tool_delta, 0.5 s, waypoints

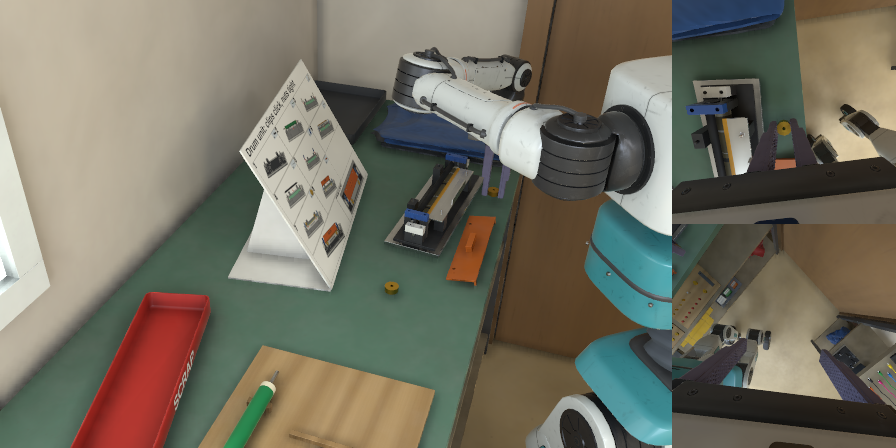R 788 461 1175, 0 100 0, 96 0 28, 128. L 340 750 1264, 0 100 -1, 95 0 -32, 22. Base. Camera 782, 0 55 83, 100 -1 0

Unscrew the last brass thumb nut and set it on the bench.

R500500500 L500499518500500500478 B500500500
